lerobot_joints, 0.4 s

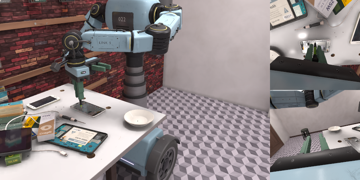R joints 27 31 -54 113 -66 36 -70, 325 69 119, -5 100 0, 100 5 -1, 28. L joints 79 23 -80 73 79 -92 -148, 540 129 77, -1 0 -100, -29 -96 1, 14. Torso joints 193. Camera 1041 752 427, -75 -54 -39, -58 81 0
{"right_j1.pos": 26.9, "right_j2.pos": 30.6, "right_j3.pos": -54.1, "right_j4.pos": 112.5, "right_j5.pos": -65.8, "right_j6.pos": 35.7, "right_j7.pos": -69.6, "right_grip.pos": 25, "left_j1.pos": 79.1, "left_j2.pos": 22.6, "left_j3.pos": -80.1, "left_j4.pos": 72.8, "left_j5.pos": 79.1, "left_j6.pos": -92.4, "left_j7.pos": -147.7, "left_grip.pos": 13, "t1.pos": 193.2}

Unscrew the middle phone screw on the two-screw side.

{"right_j1.pos": 26.9, "right_j2.pos": 30.6, "right_j3.pos": -54.1, "right_j4.pos": 112.5, "right_j5.pos": -65.8, "right_j6.pos": 35.8, "right_j7.pos": -69.7, "right_grip.pos": 26, "left_j1.pos": 77.7, "left_j2.pos": 22.3, "left_j3.pos": -78.5, "left_j4.pos": 72.7, "left_j5.pos": 77.2, "left_j6.pos": -93.2, "left_j7.pos": -122.7, "left_grip.pos": 0, "t1.pos": 193.1}
